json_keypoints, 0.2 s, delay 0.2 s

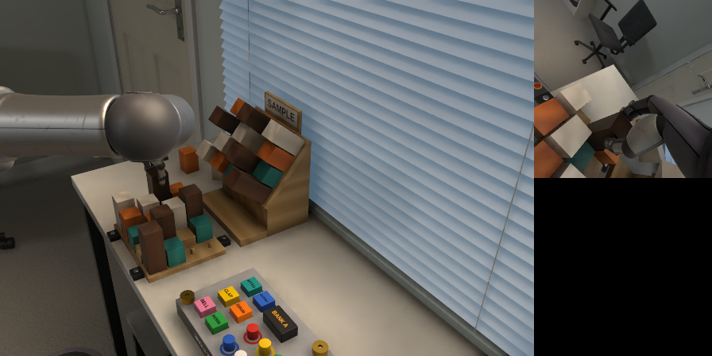R 380 -40 832, 3 1 -100, 0 100 1, 31, tips 13 16 104, 20 60 105, 5 59 106, -8 36 47. Base. Camera 49 -951 1390, 48 71 -51, 83 -56 0
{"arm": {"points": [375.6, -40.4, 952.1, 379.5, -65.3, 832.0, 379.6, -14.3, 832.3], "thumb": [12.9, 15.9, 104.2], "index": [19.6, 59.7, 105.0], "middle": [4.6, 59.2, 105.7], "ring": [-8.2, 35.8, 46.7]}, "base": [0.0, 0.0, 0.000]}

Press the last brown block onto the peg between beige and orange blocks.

{"arm": {"points": [374.9, -40.4, 944.8, 379.1, -58.0, 824.7, 379.2, -21.4, 825.0], "thumb": [13.7, 31.8, 100.7], "index": [18.9, 52.2, 103.2], "middle": [4.5, 50.3, 102.8], "ring": [-8.2, 35.8, 46.6]}}
